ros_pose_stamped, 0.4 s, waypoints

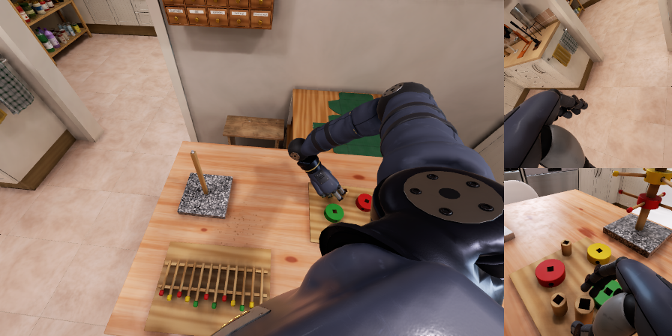R 279 -534 86, -11 -53 -84, -98 21 0, 41, tips 15 19 124, 24 75 125, 6 75 125, -10 41 66, -22 39 60. L 496 384 507, 0 0 -100, -100 0 0, 96, tips 15 12 123, 21 -106 124, 4 -106 125, -13 -107 122, -28 -104 102. Base. Head -35 53. Camera 110 -43 770, 49 -35 -80, -58 -81 0
right_pose: {position: {x: 0.2786, y: -0.5338, z: 0.0858}, orientation: {x: 0.604, y: -0.745, z: 0.179, w: 0.220}}
right_gripper: {position: 0.0408}
right_thumb: {thumb_x: 0.0151, thumb_y: 0.0191, thumb_z: 0.1241}
right_index: {index_x: 0.0236, index_y: 0.0750, index_z: 0.1255}
right_middle: {middle_x: 0.0065, middle_y: 0.0748, middle_z: 0.1251}
right_ring: {ring_x: -0.0097, ring_y: 0.0405, ring_z: 0.0660}
right_little: {little_x: -0.0217, little_y: 0.0392, little_z: 0.0596}
left_pose: {position: {x: 0.4964, y: 0.3836, z: 0.5069}, orientation: {x: 0.707, y: -0.707, z: 0.000, w: 0.000}}
left_gripper: {position: 0.0960}
left_thumb: {thumb_x: 0.0151, thumb_y: 0.0120, thumb_z: 0.1231}
left_index: {index_x: 0.0211, index_y: -0.1057, index_z: 0.1242}
left_middle: {middle_x: 0.0040, middle_y: -0.1062, middle_z: 0.1253}
left_ring: {ring_x: -0.0125, ring_y: -0.1069, ring_z: 0.1215}
left_little: {little_x: -0.0281, little_y: -0.1044, little_z: 0.1022}
base: {forward: 0.0000, left: 0.0000, turn_left: 0.000}
head: {pan: -0.619, tilt: 0.929}

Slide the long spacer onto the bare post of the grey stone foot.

right_pose: {position: {x: 0.2787, y: -0.5337, z: 0.0810}, orientation: {x: 0.604, y: -0.745, z: 0.178, w: 0.219}}
right_gripper: {position: 0.0407}
right_thumb: {thumb_x: 0.0152, thumb_y: 0.0194, thumb_z: 0.1243}
right_index: {index_x: 0.0237, index_y: 0.0744, index_z: 0.1256}
right_middle: {middle_x: 0.0065, middle_y: 0.0747, middle_z: 0.1253}
right_ring: {ring_x: -0.0098, ring_y: 0.0408, ring_z: 0.0661}
right_little: {little_x: -0.0215, little_y: 0.0393, little_z: 0.0597}
left_pose: {position: {x: 0.4965, y: 0.3836, z: 0.5067}, orientation: {x: 0.707, y: -0.707, z: 0.000, w: 0.000}}
head: {pan: -0.617, tilt: 0.929}
